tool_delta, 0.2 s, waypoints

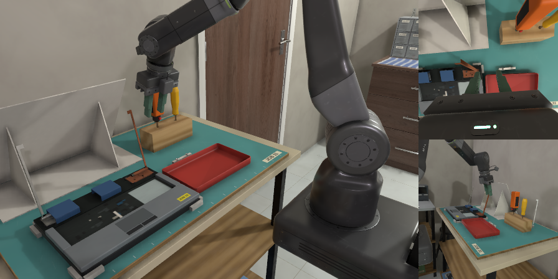R -159 314 857, -21 96 19, 67 -1 74, 36. Base. Camera 1325, 0 43 90, 100 1 0

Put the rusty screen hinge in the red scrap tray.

R512462486501504500500 B500500500
